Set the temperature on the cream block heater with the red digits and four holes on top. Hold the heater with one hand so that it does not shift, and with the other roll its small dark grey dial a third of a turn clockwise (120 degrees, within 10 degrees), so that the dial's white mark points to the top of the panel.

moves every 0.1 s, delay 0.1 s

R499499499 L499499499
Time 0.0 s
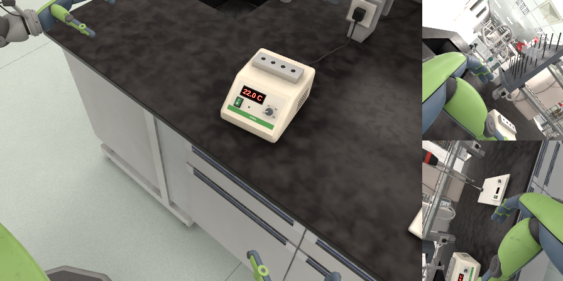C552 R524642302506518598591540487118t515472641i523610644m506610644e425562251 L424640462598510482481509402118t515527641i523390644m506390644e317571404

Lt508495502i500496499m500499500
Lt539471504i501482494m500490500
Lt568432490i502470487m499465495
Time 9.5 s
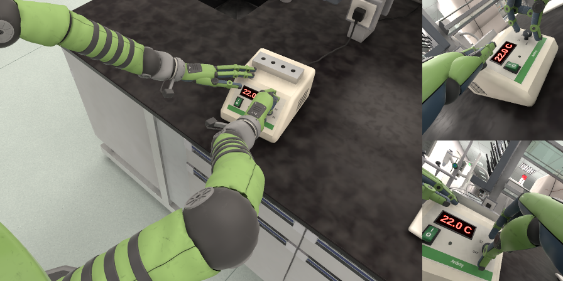C552 R533695431536575555545434560020t516515647i515565644m506535580e496614306 L497707457539591515411541482032t563378585i527337611m504325618e391606407

Rt499505500i500495500 Li499505506m499505506
Rt499505500i500495500 L497507499
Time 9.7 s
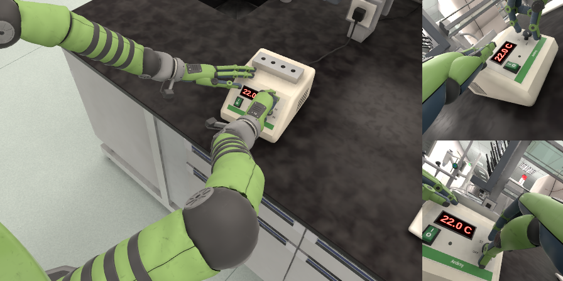C552 R532695431536575555545434560017t516517647i515562644m506535580e496614306 L497707457539591515411542482032t563378585i527337611m504325618e391606407

Rt499505500i500495500 L497507499i500506506
Rt499505500i500495500 Li500506507m500505505
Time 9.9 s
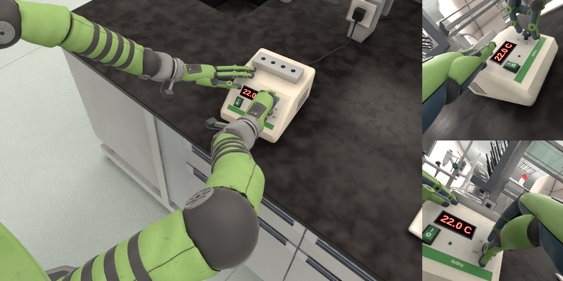C552 R533695431536575555545434560013t516519647i515559644m506535580e496614306 L497707457540591515411542482032t563378585i527336611m504325618e391606407

Rt499505500i500495500 L497508499
Rt499505500i500494500 L497508499499499504500i500507507
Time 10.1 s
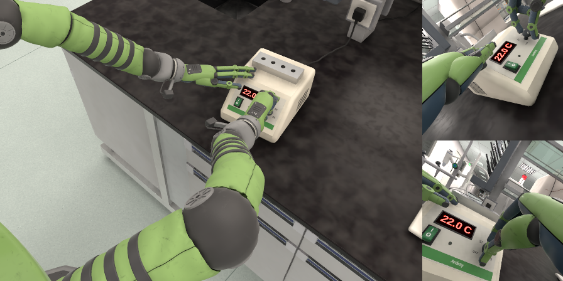C552 R533695431536575555545434560010t516521647i515557644m506535580e496615306 L497707457540590515411542482032t563378585i527336611m504325617e391606407

Rt499505500i500499500 L497508498m500506507
Rt499501500i500497499 L497508498i499508508m499507507
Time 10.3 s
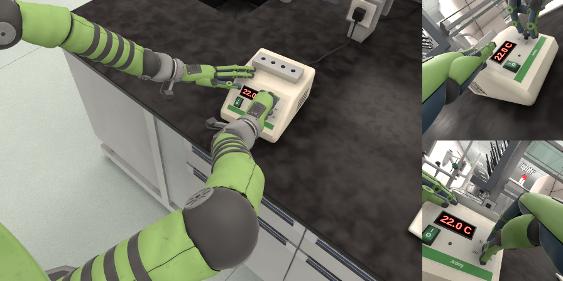C552 R533695431537575555545434560008t516522647i515555645m506535581e496614306 L497707457540590516411543482032t563378585i527336610m505325617e392606407

Rt499505500i501493497m500499498 Lm499507508
Rt499507500i501491496m500500496 L497509499
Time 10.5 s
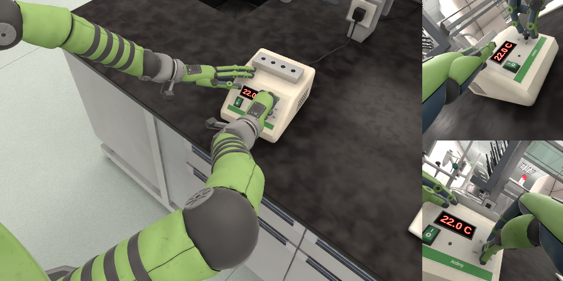C552 R533695431537575555545434560008t516522647i515555645m506535581e496614306 L498707457540590516411543482032t563378585i527337610m504325617e392606406

Li500508509m500508508
Rt499507500m501500496 Lm500508509
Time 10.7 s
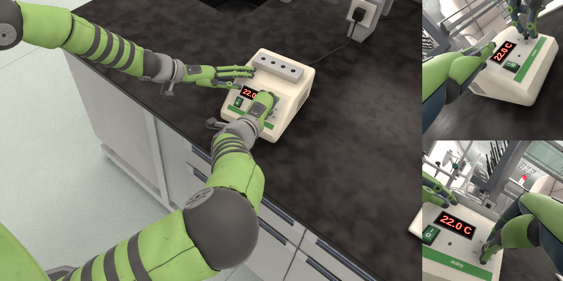C552 R533695431537575555545434560007t516523647i516554644m506535579e496615306 L498708457541590516412543482032t563378585i527336610m504325617e392606406

Rm501500496 Li500508510
L496509499i500509510
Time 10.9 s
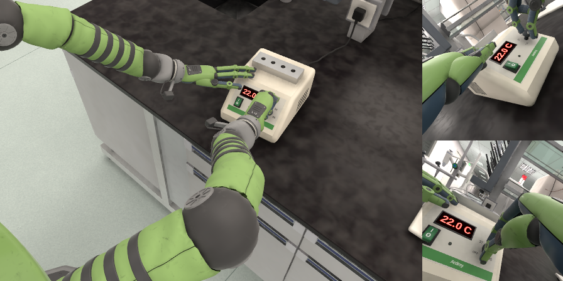C552 R533695431537575555545434560007t516523647i516554644m506536578e496615306 L498708457541590516412543482032t563378585i527337611m504325617e392607406

Rm500500496 Lm499508509
Li499508509m499508509
Li499509510m499508509
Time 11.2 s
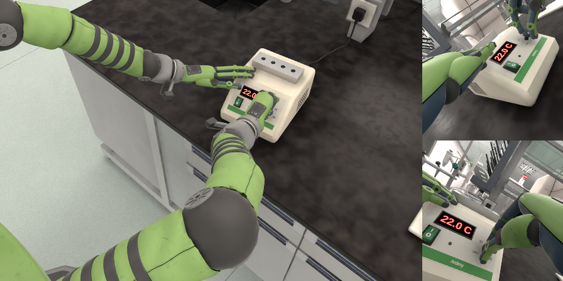C552 R533695431537575555545434560007t516523647i516555644m506536576e496615306 L498707457541590516412544482032t563378585i527337611m504326618e392607406

Rm500500496 Lm499508508
Li499508509
Li500508508
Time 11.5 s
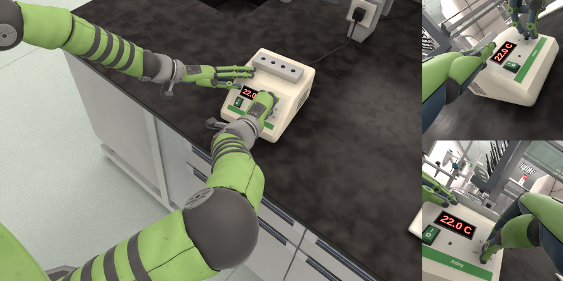C552 R533695431537575555545434560007t516523647i516555644m506536575e496615306 L498707457541590516412544482032t563378585i527337612m504326619e392607406

Rm501500496 Lm500508508
hold
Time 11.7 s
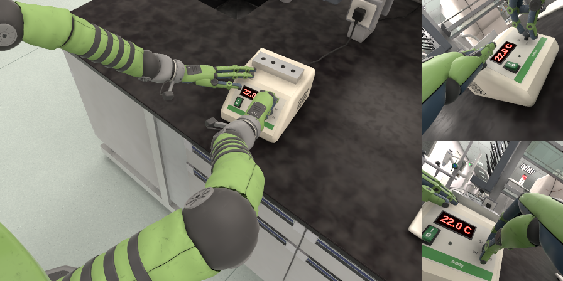C552 R533695431536575555545434560007t516523647i516555644m506536574e496615306 L498707457541590516412544482032t563378585i527337612m504326618e392607406

Li500510510
Rm500500496
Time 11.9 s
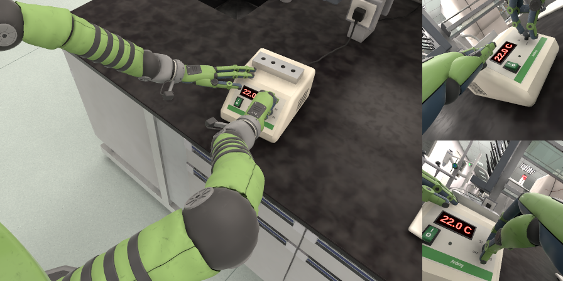C552 R533695431536575555545434560007t516523647i516555644m507536572e496615306 L498707457541590516412544482031t563378585i527337612m504326618e392607406

Lm499509509
hold
Rm500500496
hold
Lm500508509
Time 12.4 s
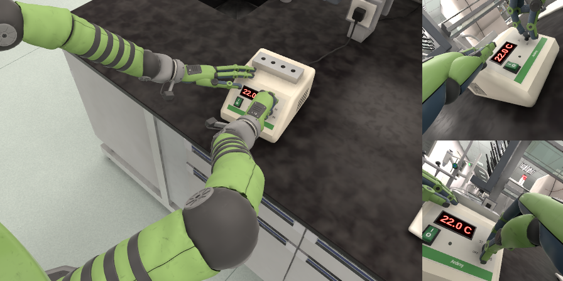C552 R533695431536575555545434560007t516523647i516555644m506536570e496615306 L498707457541590516412544482031t563378585i527338612m504327619e392607406

hold
Rt500503500i500497498m500500502
Rt500496500i500504500m500500503
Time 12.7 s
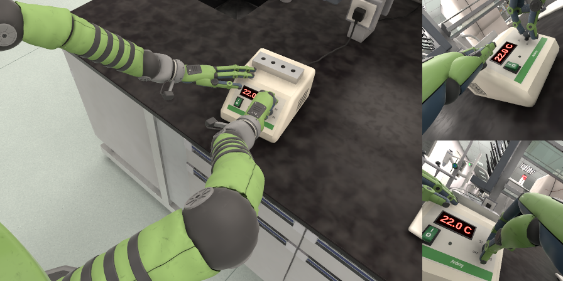C552 R533695431537575555545434560007t516523647i516555644m506536569e496615306 L498707457541590516412544482031t563378585i527338612m504326619e392607406

Rt498495500i501505500m500499504 Li499510510m499508509
Rt493497500i506503500m500499503
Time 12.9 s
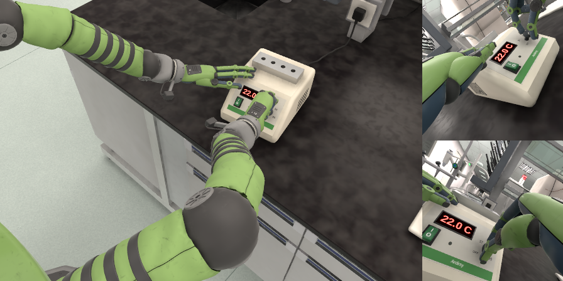C552 R533695431536575555545434560008t517523647i515556644m506536571e496615306 L498707457541590516412544482031t563378585i527338612m504326619e392607406

Rt488501500i511498500m500500503
Rt486505500i513494500m500500503 Lm499507507
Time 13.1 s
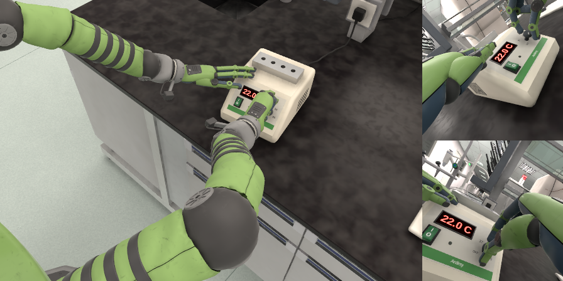C552 R533695430536575555545434560013t515520647i517559644m506535572e496615306 L498707457542590516412544482031t563378585i527338612m504326619e392607406

Rt489506500i509493500m500500504 Li499509510m499508508
Rt493507499i502493499m501500504 Lm499507507
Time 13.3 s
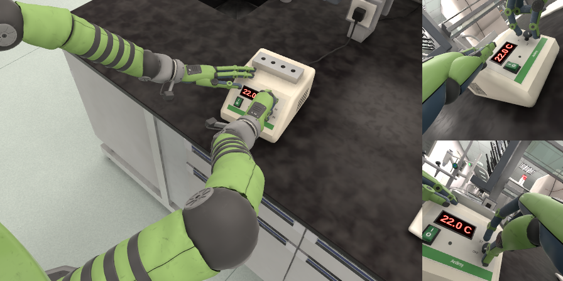C552 R533695431536575555545434560009t511522647i526556644m505536573e496615306 L498707457542590516412544482031t563378585i527338612m504326619e392607406

Rt497509499i496492498 Lm500508508
Rt500511499i494491497
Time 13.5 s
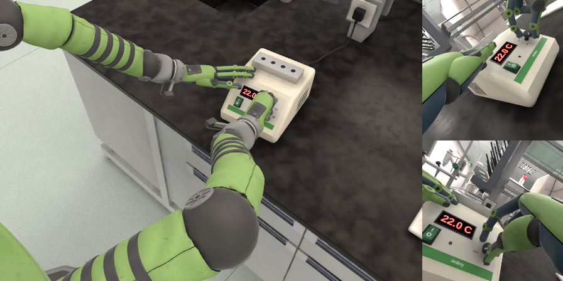C552 R532695430536575555545434560004t509524648i530552644m505535573e496615306 L498707457541590516412544482031t563378585i527337612m504326619e392607406

Rt501508500i496494499m501500504 Li500509509
Rt501508500i497496499
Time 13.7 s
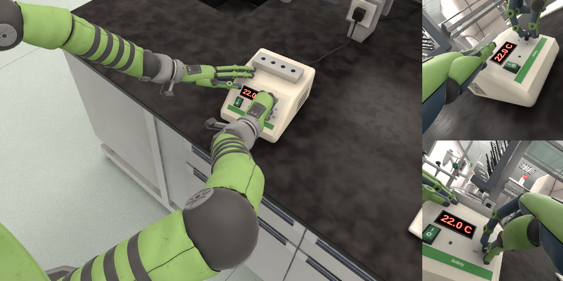C552 R532695430536575555545434560002t511525647i527548643m505536573e496615306 L498707457542590516412544482031t563378585i527337612m504326619e392607406

Rt502508500i496497498m501500504
R500499500t503508500i495497498 Li500510510
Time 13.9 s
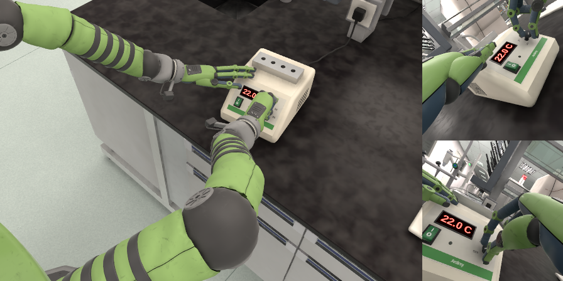C552 R532695430536575555545434560003t511525647i526548643m505536574e496615306 L498707457541590516412544482031t563378585i527338612m504326619e392607406

Rt503508500i494497498m501499504
Rt504508500i494496498
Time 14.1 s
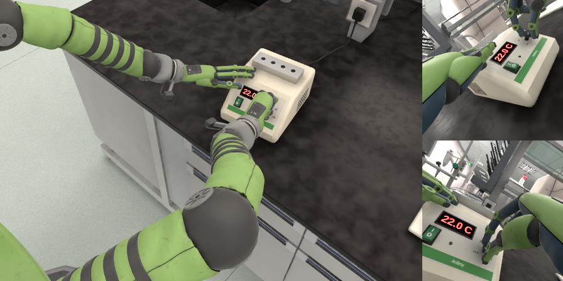C552 R532695431536575555545434560004t513524647i524550643m506536574e496614306 L498707457541590516412544482031t563378585i527338612m504326619e392607406

Rt504509499i494495497
R501500499t504509499i495494497m500500503 Lm499507507
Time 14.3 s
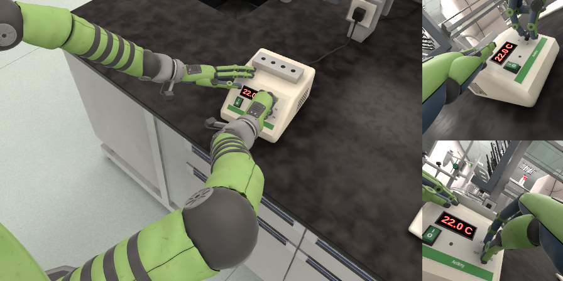C552 R532695431536575555545434560005t515524647i520552644m506536575e495614306 L498707457541590516412544482031t563378585i527338612m504326619e392607406

hold
Rt500498500i497502500 Li499510510
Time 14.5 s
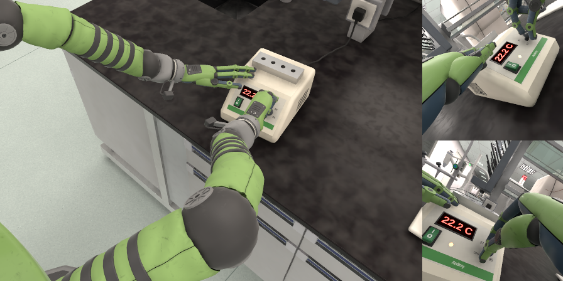C552 R532695431536575555545434560004t519525647i516553644m506536577e495614306 L498707457541590516412544482031t563378585i527338612m504326619e392607406

Rt500495500i499505500
Rt499494500i499505500
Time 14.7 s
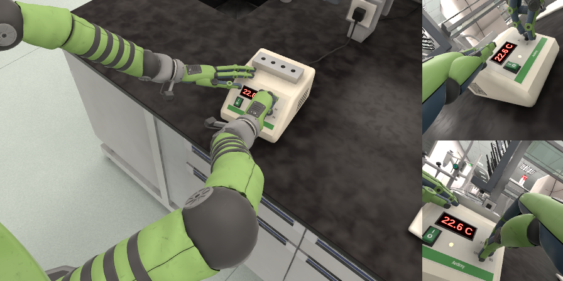C552 R532695431536575555545434560004t520526647i514554644m506536577e495614306 L498707457541590516412544482031t563378585i527338612m504326619e392607406

Rt495495500i503504500
Rt488498500i509501500m500500501
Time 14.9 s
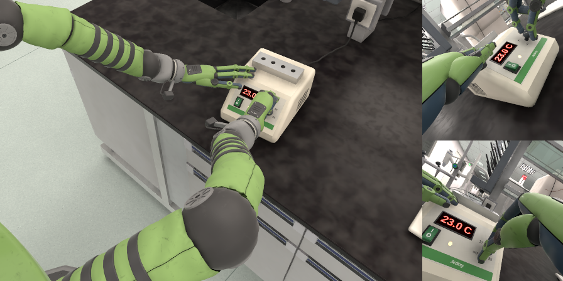C552 R533695430537575555545434560010t520522647i514557644m506536578e496615306 L498707457541590516412544482031t563378585i527338612m504326619e392607406

Rt484503500i514496500
Rt485506500i513494500
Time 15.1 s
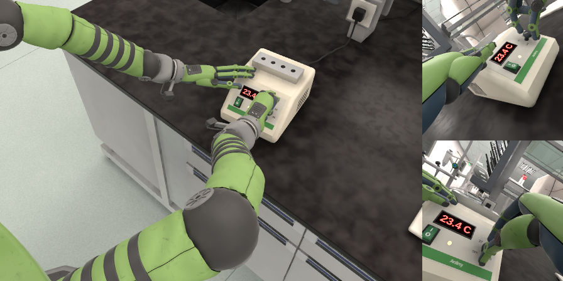C552 R533695430537575555545434560013t515520647i518559644m506536578e496615306 L498707457542590516412544482031t563378585i527338612m504326619e392607406

R499499500t490507500i506493500
Rt496508500i499492499
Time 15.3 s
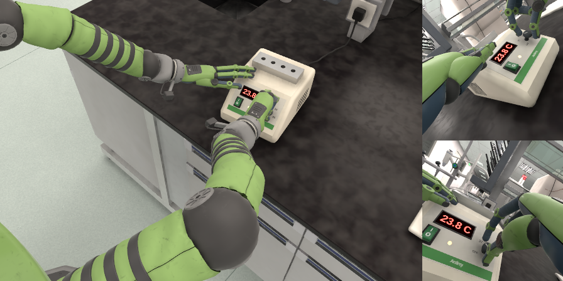C552 R533695430537575555545434560008t510523648i528555644m505536578e496615306 L498707457542590516412544482031t563378585i527338612m504326619e392607406

Rt500510499i495490498
Rt501508499i495493498
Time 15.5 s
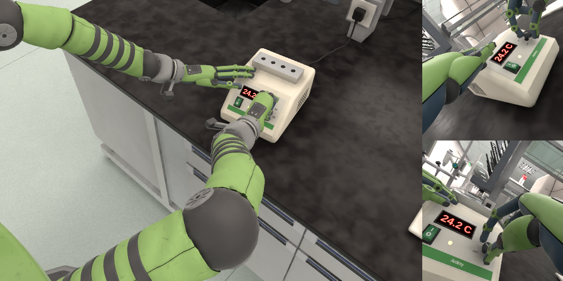C552 R533695430536575555545434560004t509525648i529551644m505536578e496615306 L498707457541590516412544482031t563378585i527338612m504326619e392607406

Rt501508499
Rt501508500i496495498
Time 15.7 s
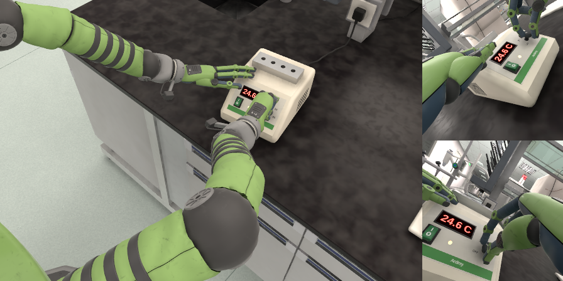C552 R533695430536575555545434560003t511525647i527549644m505537578e496615306 L498707457541590516412544482031t563378585i527338612m504326619e392607406

Rt501508500i496496498 Lm500506508
Rt502508500i496496497
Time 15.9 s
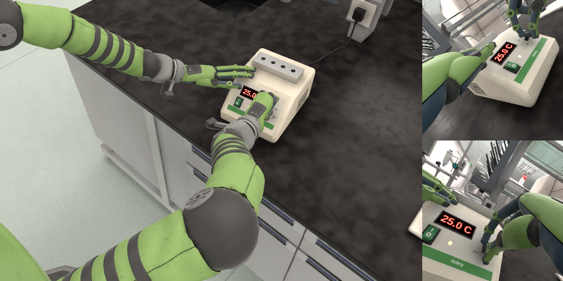C552 R532695430536575555545434560004t512524647i526549644m505537578e496615306 L498707457541590516412544482031t563378585i527338612m504326619e392607406

Rt502508500i495496497
Rt503508500 Lm500512512
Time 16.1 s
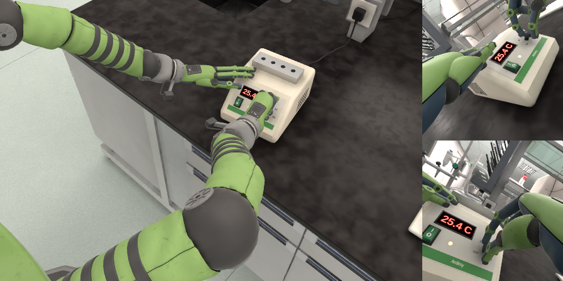C552 R532695431536575555545434560005t513524647i524551644m506537578e496615306 L498707457541590516412544482031t563378585i527338612m504326619e392607406

Ri496495498
R500499499t502509500 Lm499507506
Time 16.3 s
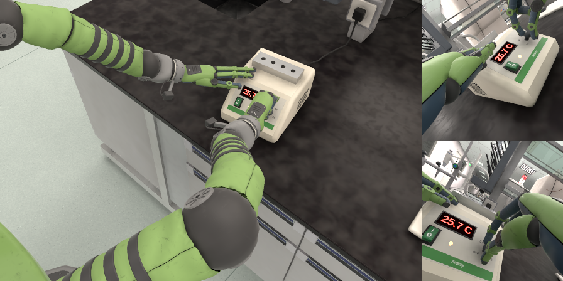C552 R532695431536575555545434560006t514524647i521552644m506537578e496615306 L498707457542590516412544482031t563378585i527338612m504326620e392607406

Rt497500499i498502500 Lm499508507
Rt496497499i499504500 Lm499505505
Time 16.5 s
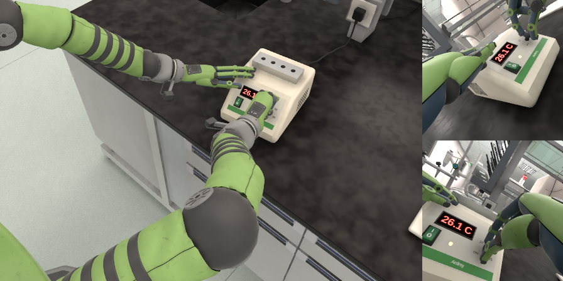C552 R532695431536575555545434560006t516524647i520553644m506536578e496615306 L498707457542590516412544482030t563378585i527338613m504327620e392607406

Rt496496500i500506500 Lm500506506
Rt495497500i502504500
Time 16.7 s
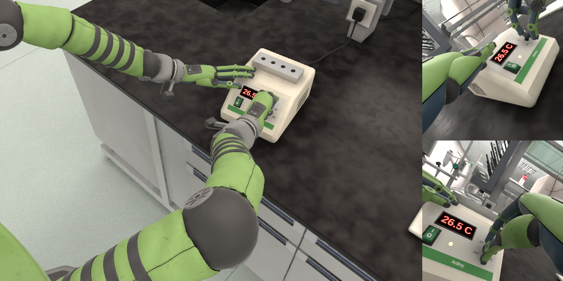C552 R532695431536575555545434560009t515522647i519555644m506537578e495614306 L498707457542590516412544482031t563378585i527338612m504327619e392607406

Rt492500500i506501500
Rt489503500i509496500
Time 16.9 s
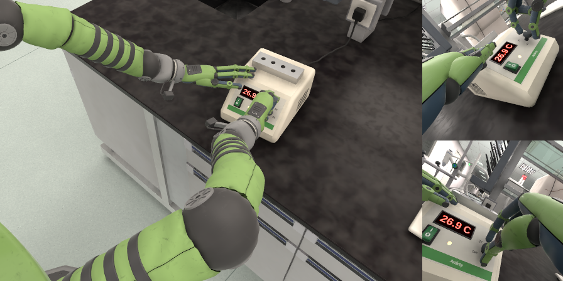C552 R533695430537575555545434560012t514520647i520559644m506536578e496614306 L498707457541590516412544482031t563378585i527338612m504326619e392607406

Rt488506500i509494500
Rt490506499i505494499 Lm500506507
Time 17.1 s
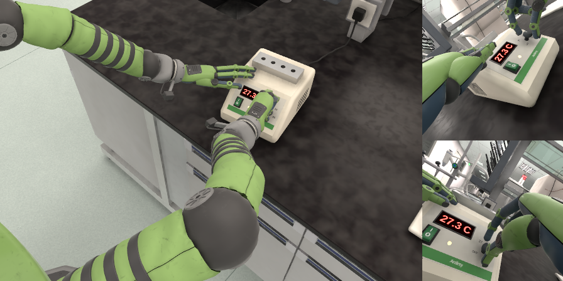C552 R533695430537575555545434560011t511521647i525558644m505536578e496614306 L498707457541590516412544482031t563378585i527338612m504326619e392607406

Rt495507499i500493499
Rt498509499i495492498
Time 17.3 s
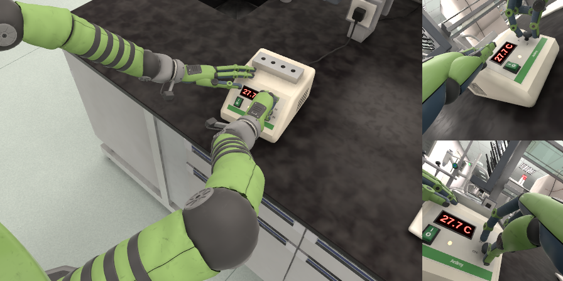C552 R533695430536575555545434560006t509524648i530553644m505536578e496614306 L498707457541590516412544482031t563378585i527338612m504326619e392607406

Rt500511500i494491498
Rt501508500i496495498
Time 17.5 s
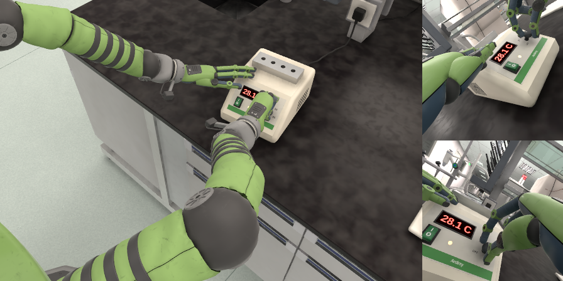C552 R533695430536575555545434560003t510525647i528549643m505537578e496615306 L498707457541590516412544482031t563378585i527338612m504326619e392607406

hold
Rt501508500
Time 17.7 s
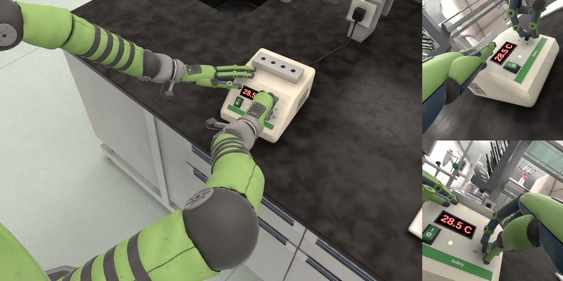C552 R532695430536575555545434560003t511525648i526549644m505537578e496614306 L498707457541590516412544482031t563378585i527338612m504326619e392607406

hold
Ri497496498
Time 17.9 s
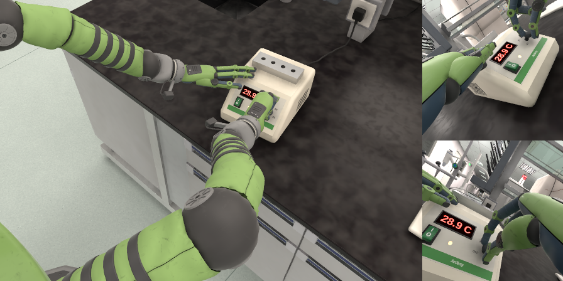C552 R532695430536575555545434560003t511525648i526549644m505537578e496614306 L498707457541590516412544482031t563378585i527338612m504326619e392607406

hold
Rt501508500
